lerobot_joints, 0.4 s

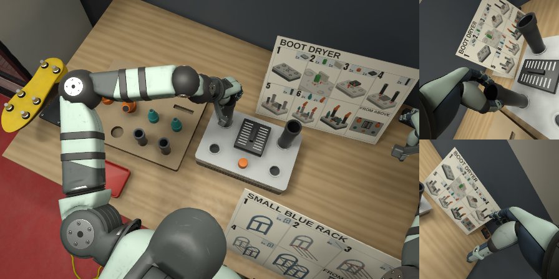R joints 162 16 -11 89 -8 -36 -25, 563 -318 374, 0 0 -100, 98 22 0, 81, tips 13 -10 103, 18 89 104, 3 90 105, -11 90 102. L joints 110 37 83 104 65 10 -44, 542 105 221, 0 0 -100, -93 37 0, 38, tips 13 -14 105, 20 -63 105, 5 -65 105, -8 -36 47. Torso joints 713. Base. Camera 106 -39 1124, 32 15 -94, 44 -90 1
{"right_j1.pos": 161.8, "right_j2.pos": 16.2, "right_j3.pos": -10.5, "right_j4.pos": 89.2, "right_j5.pos": -8.2, "right_j6.pos": -36.5, "right_j7.pos": -24.6, "right_grip.pos": 100, "right_thumb_x.pos": 12.5, "right_thumb_y.pos": -10.3, "right_thumb_z.pos": 103.3, "right_index_x.pos": 17.8, "right_index_y.pos": 89.0, "right_index_z.pos": 104.3, "right_middle_x.pos": 3.3, "right_middle_y.pos": 89.6, "right_middle_z.pos": 105.3, "right_ring_x.pos": -10.6, "right_ring_y.pos": 89.9, "right_ring_z.pos": 102.2, "left_j1.pos": 110.1, "left_j2.pos": 36.7, "left_j3.pos": 83.0, "left_j4.pos": 104.3, "left_j5.pos": 65.3, "left_j6.pos": 10.3, "left_j7.pos": -44.1, "left_grip.pos": 47, "left_thumb_x.pos": 13.0, "left_thumb_y.pos": -13.6, "left_thumb_z.pos": 104.6, "left_index_x.pos": 20.2, "left_index_y.pos": -63.5, "left_index_z.pos": 105.5, "left_middle_x.pos": 5.0, "left_middle_y.pos": -65.1, "left_middle_z.pos": 105.3, "left_ring_x.pos": -8.2, "left_ring_y.pos": -35.6, "left_ring_z.pos": 47.1, "t1.pos": 712.7, "forward.pos": 0.0, "left.pos": 0.0, "turn_left.pos": 0.0}

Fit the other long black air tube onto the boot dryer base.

{"right_j1.pos": 161.6, "right_j2.pos": 16.2, "right_j3.pos": -10.5, "right_j4.pos": 89.1, "right_j5.pos": -8.2, "right_j6.pos": -36.5, "right_j7.pos": -24.5, "right_grip.pos": 100, "right_thumb_x.pos": 12.5, "right_thumb_y.pos": -10.3, "right_thumb_z.pos": 103.3, "right_index_x.pos": 17.8, "right_index_y.pos": 89.0, "right_index_z.pos": 104.3, "right_middle_x.pos": 3.3, "right_middle_y.pos": 89.6, "right_middle_z.pos": 105.3, "right_ring_x.pos": -10.6, "right_ring_y.pos": 89.9, "right_ring_z.pos": 102.2, "left_j1.pos": 107.8, "left_j2.pos": 37.0, "left_j3.pos": 81.4, "left_j4.pos": 104.8, "left_j5.pos": 62.8, "left_j6.pos": 12.7, "left_j7.pos": -44.7, "left_grip.pos": 28, "left_thumb_x.pos": 14.0, "left_thumb_y.pos": -29.7, "left_thumb_z.pos": 101.6, "left_index_x.pos": 19.2, "left_index_y.pos": -55.4, "left_index_z.pos": 103.7, "left_middle_x.pos": 5.0, "left_middle_y.pos": -57.2, "left_middle_z.pos": 103.3, "left_ring_x.pos": -8.2, "left_ring_y.pos": -34.9, "left_ring_z.pos": 47.7, "t1.pos": 712.7, "forward.pos": -0.1, "left.pos": 0.1, "turn_left.pos": 0.0}
